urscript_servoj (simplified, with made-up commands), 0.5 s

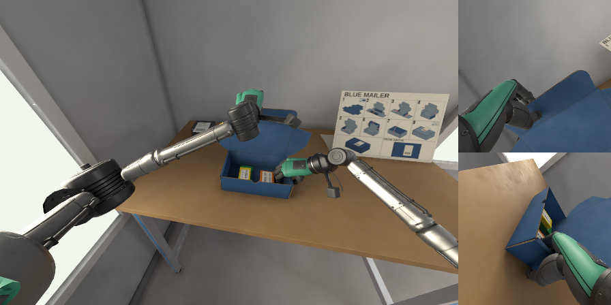R joints 49 37 -44 86 78 -63 -63, 570 -122 19, 32 2 -95, 9 99 5, 28, tips 15 25 125, 21 69 125, 4 68 125, -12 69 122, -27 71 109. L joints 71 26 -62 106 -2 -75 65, 626 20 271, 69 -2 -72, -72 2 -70, 0, tips 15 -36 124, 21 -49 125, 5 -50 123, -13 -50 122, -27 -54 109. Torso joints 271. Base. Camera 128 16 479, 78 15 -60, 18 -98 -2
right: servoj([0.8609, 0.6416, -0.7655, 1.4994, 1.3553, -1.0953, -1.1083])
right: rq_move(180)
right: set_thumb([0.015, 0.025, 0.125])
right: set_index([0.021, 0.069, 0.125])
right: set_middle([0.004, 0.068, 0.125])
right: set_ring([-0.012, 0.069, 0.122])
right: set_little([-0.027, 0.071, 0.109])
left: servoj([1.2349, 0.4530, -1.0804, 1.8520, -0.0298, -1.3041, 1.1385])
left: rq_move(255)
left: set_thumb([0.015, -0.036, 0.124])
left: set_index([0.021, -0.049, 0.125])
left: set_middle([0.005, -0.050, 0.123])
left: set_ring([-0.013, -0.050, 0.122])
left: set_little([-0.027, -0.054, 0.109])
set_torso([0.271])
set_base([0.000, 0.000, 0.0000])

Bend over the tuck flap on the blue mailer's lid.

right: servoj([0.8625, 0.6289, -0.7801, 1.4764, 1.3426, -1.0958, -1.1139])
right: rq_move(168)
right: set_index([0.023, 0.079, 0.127])
left: servoj([1.0903, 0.4841, -1.2043, 1.8188, -0.6221, -1.1543, 1.4734])
left: set_thumb([0.019, -0.069, 0.108])
left: set_index([0.019, -0.033, 0.118])
left: set_middle([0.005, -0.042, 0.119])
left: set_ring([-0.012, -0.044, 0.119])
left: set_little([-0.027, -0.053, 0.109])
set_torso([0.270])
set_base([0.000, 0.000, 0.0001])
